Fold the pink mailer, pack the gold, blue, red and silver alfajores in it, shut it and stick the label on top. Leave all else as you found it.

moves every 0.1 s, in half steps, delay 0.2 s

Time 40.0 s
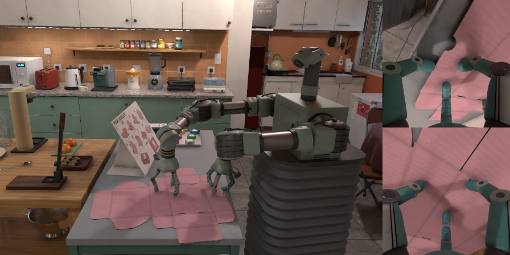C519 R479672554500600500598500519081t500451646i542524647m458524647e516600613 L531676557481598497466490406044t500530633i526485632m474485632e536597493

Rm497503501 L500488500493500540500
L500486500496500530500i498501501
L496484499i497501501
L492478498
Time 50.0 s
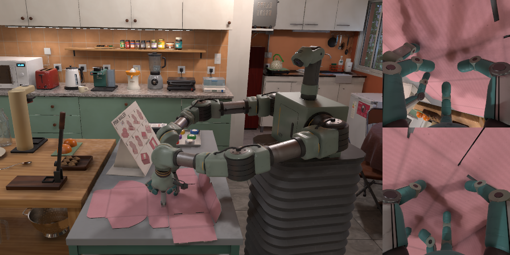C519 R479672553500600500598500519080t500452647i540523646m459525646e516600612 L475669530494592539514539409044t500530632i526485633m474485632e542606476

L506454475
L508440455
Rm494501501 L511444439
L512456427
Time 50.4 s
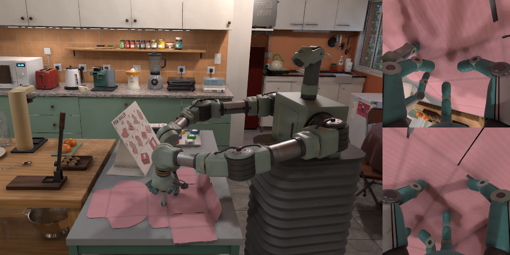C519 R479672553500600500598500519082t500452647i544526647m459525647e516600613 L475667528494592539514539409044t500530632i526485633m474485632e542605475

Ri508506500 L514470427
Ri507505500m494501500 L509482447
hold
Ri505504501
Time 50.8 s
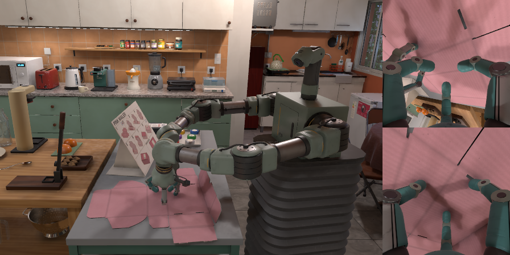C519 R479672553501600500598499519083t500452647i545527647m459525647e516600613 L477660517494592539514539409044t500530632i526485633m474485632e545600466

Rt500499500i505503501m493501501 L502498500
Ri504503501
Ri504502501m493500501
Ri503502501 L503502484492500498500
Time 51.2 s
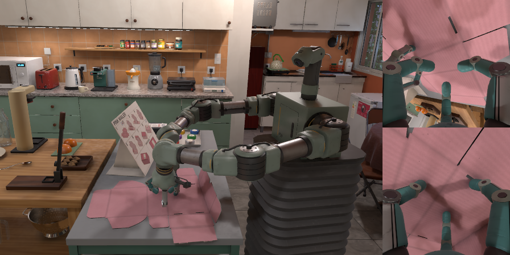C519 R479672553500600500598500519084t500452647i545527647m458525646e516600613 L478659514494592539514539409044t500530632i526485633m474485632e547600464

Ri503501501 L509506451482500498500
Ri502501501 L511514423472500496500
L513520411466500495500
Ri502500501 L513534419468502495500
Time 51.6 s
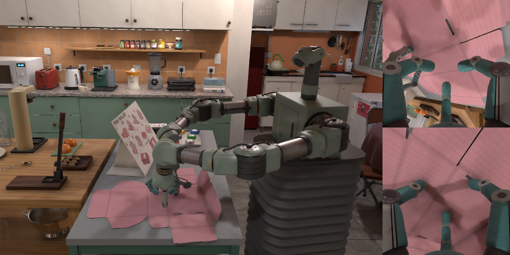C519 R479672553501600500598499519084t500451647i545527647m458524646e516600613 L478659511494593535514536408044t500530632i526485633m474485632e547599464

Ri501500501m493501501 L510548437472502496500
Rt500500499 L507558459480500496500
Ri500499501 L505562479
Rm494502501 L504556493
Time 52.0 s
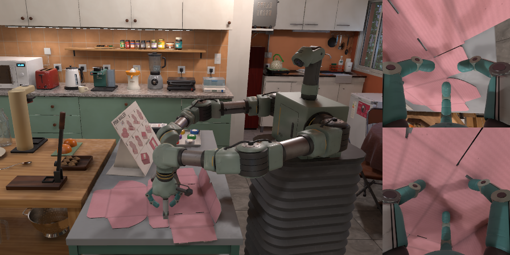C519 R480672554501600500598499519084t500451647i545526647m458524646e516600613 L480665496497598518514519403044t500530632i526485633m474485632e548597462

Ri500499501m494502501 L502546500
Rt500500501i499499501 L501530506
Ri499498501 L500516508
hold
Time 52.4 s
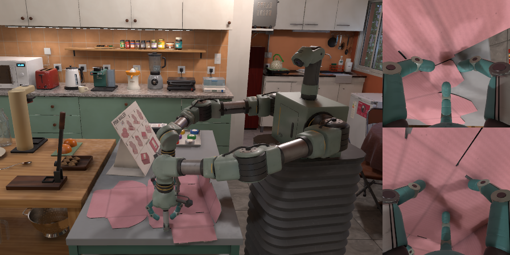C519 R480672554501600500598499519084t500451646i544526647m457524646e516600613 L481674493498599514514514402044t500530632i526485633m474485632e547602463

Ri498498501 L501502506t500501501
Rt500501500i498497501
hold
Ri497497501m495503501
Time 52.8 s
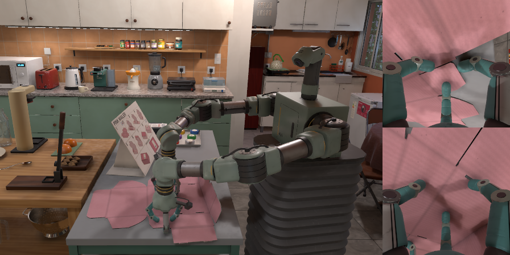C519 R480672554501600500598499518084t500451647i544526647m457524646e516600613 L480676494498599513514514402044t500530632i526485633m474485632e547603464

Lt500501502
Ri497496501 L501502504
Ri496496501 L499502512
L500502518504500501500
L500498518516500503500
Ri495495500 L502494511530500504500
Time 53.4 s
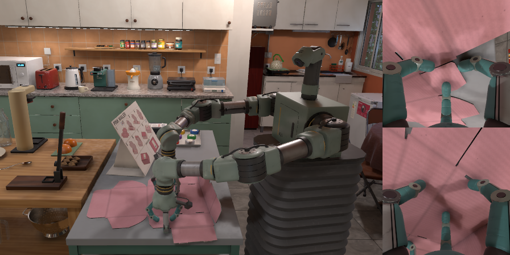C519 R480672554501600500598499518083t500451647i544526647m457524646e516600613 L480676494498599513515513402044t500530632i526485633m474485632e547603464

Rm496504501 L503490505540500505500
L503488503544502505500t500497501
Ri494495500 L503488503532502503500
L503484507520500502500t500496500
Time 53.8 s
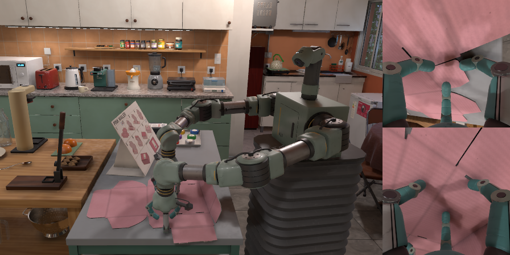C519 R480672554501600500598499518083t500451647i544526647m457524646e516600613 L480675496496597525514525404046t500533633i526485633m474485632e549604461

Ri493494500 L501476513t500495499
L501464516
L499450524t500494498
Ri493493501 L499444534t500493497
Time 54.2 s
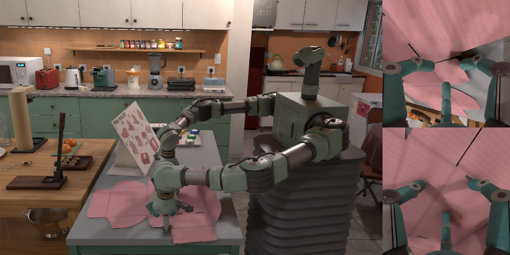C519 R479672554501600500598499518083t500451647i544526646m457524646e516600613 L480672496494593537514538408046t500534635i526485633m474485632e551606458

L496444546t500492497
Ri493493501 L495448560502502500500t500492497
Rt500501499i492494500 L493464572t500493498
Rt500500499i492494500 L491480578t500495499
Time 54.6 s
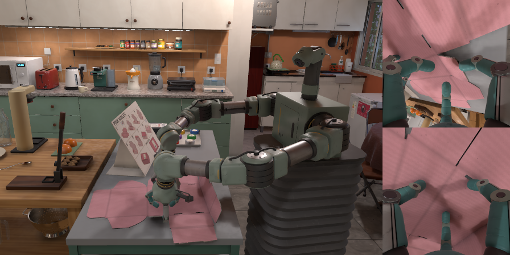C519 R480672554501600500598499518082t500452647i543525647m458524646e516600613 L480663499494592538514538409045t500531632i526485633m474485632e551602457

Rt500499500 L495494560
Rm497505501 Lt500503504
Lt500507506
Lt500509507
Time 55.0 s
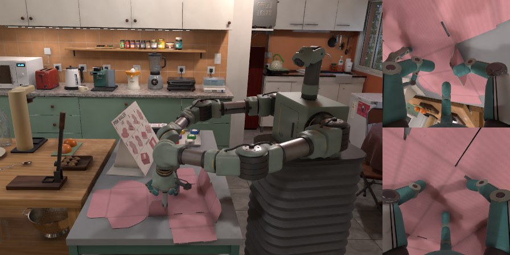C519 R480672554501600500598499518082t500451646i542524646m456524646e516600613 L478658510494592538513538409038t500521627i526485633m474485632e548599462

Lt500511508
Rm499505501 Lt500512509
Lt500513509
Rm499506502 Lt500514509
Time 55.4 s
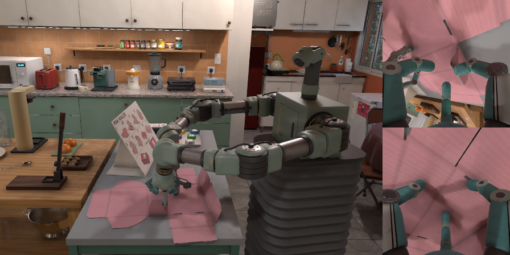C519 R480672554501600500598499518082t500451647i542524646m456524646e516600613 L478658510494592538513539409039t500523628i526485633m474485632e547599463

Lt500514509
L502514502t500515509
Rm499506501
Ri493496500 Lt500514508
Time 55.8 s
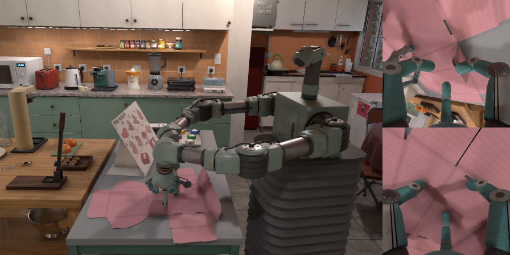C519 R480672554501600500598499518081t500451647i542523647m457524647e516600613 L478657510494592538513538409041t500526630i526485633m474485632e547598463

hold
Lt500513508
hold
Ri494497501 L500520508
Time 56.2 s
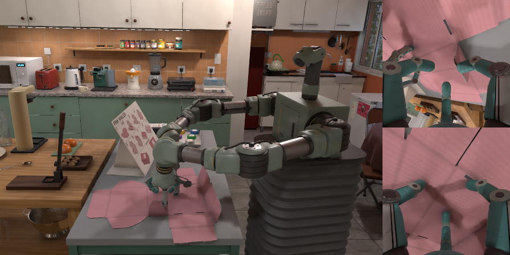C519 R480672554501600500598499518081t500451647i542523647m457524647e516600613 L478656510494592538513538409043t500529631i526485633m474485632e547598463

Rm499507501 L498524526
L495526550
Rm499507500 L494534566t500513508
L493540572
Ri495497500 L491536570t500504502
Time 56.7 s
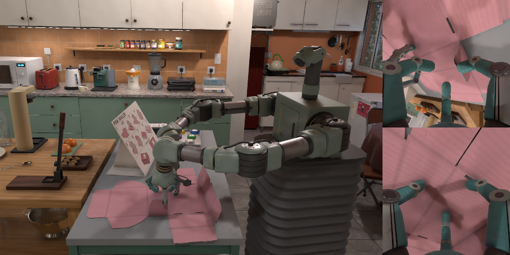C519 R480672554501600500598499518081t500451647i542523647m457524647e516600612 L478656512494592538514538409043t500529631i526485633m474485632e546598465

Rm500505500 L495530562t500497499
L497538553t500494498
Rt500501500 L497540540t500493497
Rm501505501 L498538528t500494497
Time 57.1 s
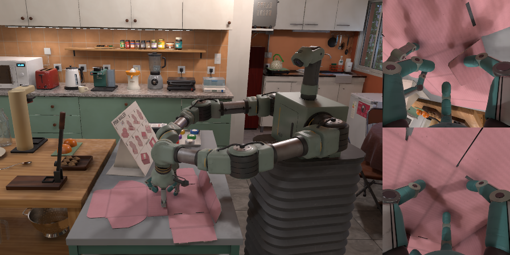C519 R479672554501600501598499518083t500451647i541525647m457526646e516600612 L476664524495592538513538409051t500541638i526485633m474485632e543602472

Rm501504501 L499530516t500494497
L500518508t500496497
Ri496497500 L502504500t500497498
Ri496497501m501504502 L503478488
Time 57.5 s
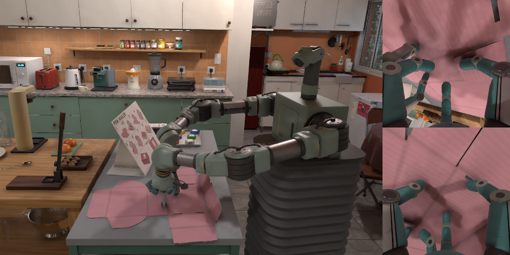C519 R479672554501600500598499518082t500451647i541524646m457525646e516600613 L475670530494592538513539409046t500533635i526485633m474485632e542606476

L506454475
Rm501503502 L508440455
L511444439
Rm501503501 L512456427
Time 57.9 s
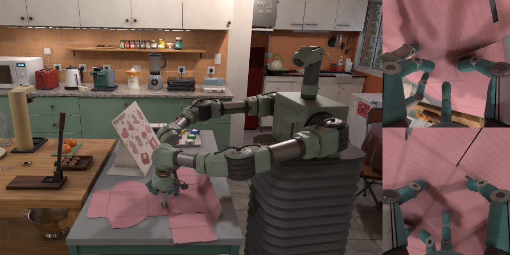C519 R479672554501600500598499518082t500452647i542524646m458525647e516600613 L475668529494592538513539409044t500530633i526485633m474485632e542605475

L512470425
L510482445
hold
hold
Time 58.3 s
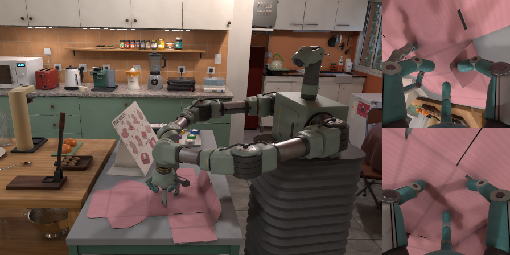C519 R479672554501600500598499518081t500452647i542524647m458525647e516600613 L477660517494592538513539409044t500530633i526485633m474485632e545600467

L500498500
hold
Rm500503500
L511480494
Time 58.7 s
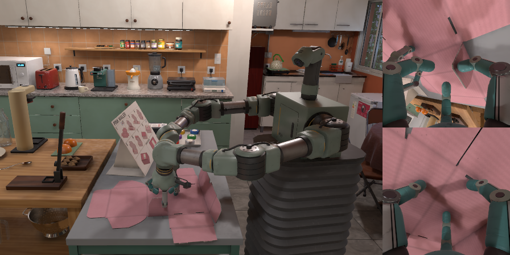C519 R479672554501600500598499518081t500452647i542524647m458525647e516600613 L478659514494592539513539409044t500530633i526485633m474485632e546600464

Ri496498500 L527448481502500500500
Rm500502501 L556432475506500501500
L591446485508500502500
Rt500499500i496498501m501502501 L621472498510500500500
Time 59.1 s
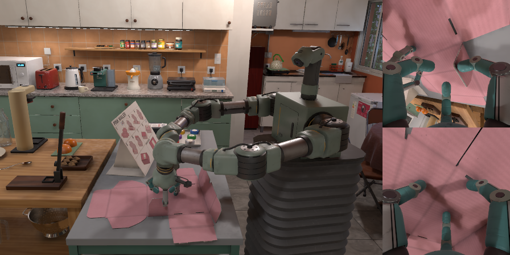C519 R479672554501600500598499518081t500452646i542524646m458525646e516600612 L479657513494592539513539409044t500530633i526485633m474485632e547598462

L634488506510502500500
L637494509512502501500
L638494514512502501500
Rm500502501 L638494514513500499500
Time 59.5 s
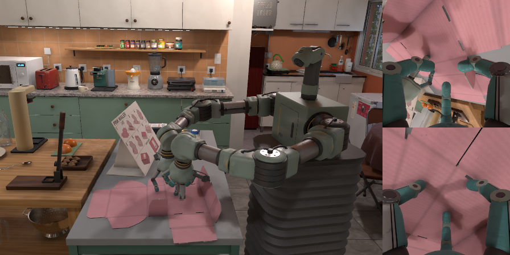C519 R479672554501600500598499518082t500451646i542524646m458525646e516600613 L496650511493590543513543411044t500530633i526485633m474485632e559597447

L638494514513500499500
L623508510511500498500
L598530509508502500500
Ri496499501m500501501 L564550506
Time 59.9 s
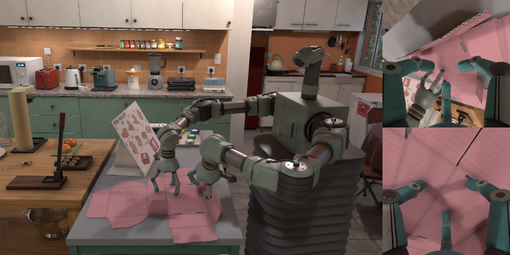C519 R479672554501600500598499518082t500451646i542524646m458525646e516600613 L516649513492587548512549413044t500530633i526485633m474485632e573600435

L533556501e523528491
L502546490e511520496
L478528477e505504497
L459510471
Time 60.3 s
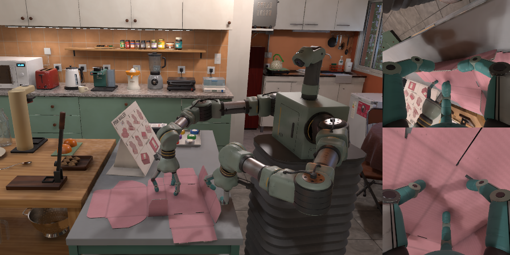C519 R480672554501600500598499518082t500451646i542524646m458525646e516600613 L532655514492585552512552416044t500530633i526485633m474485632e581605430

L447502472
L439498481500500500500
Ri495500501 L434498492
L435498506t500501500
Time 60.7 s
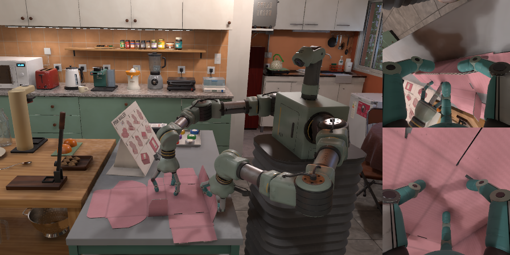C519 R480672554501600500598499518082t500451646i542524646m458525646e516600612 L527659510493585552512553416044t500530633i526485633m474485632e581605430

L438498521
L443498535
L451496545
Rm499501502 L459498555t500500499i499499500
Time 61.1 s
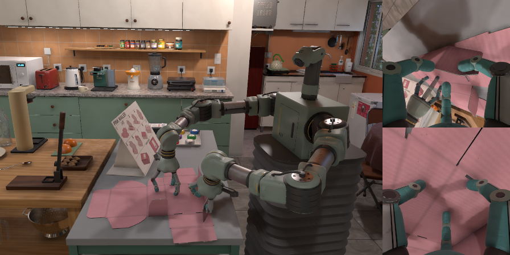C519 R480672554501600500598499518082t500451646i542524646m458525646e516600612 L517659509493585552512553416045t500531633i526485633m474485632e575606434

Ri495500501 L472500563t500498500i496502499m503502499
L487498569t500497499i495503498m505503498
L501498570
L517498565t500499500i502498501m498498501
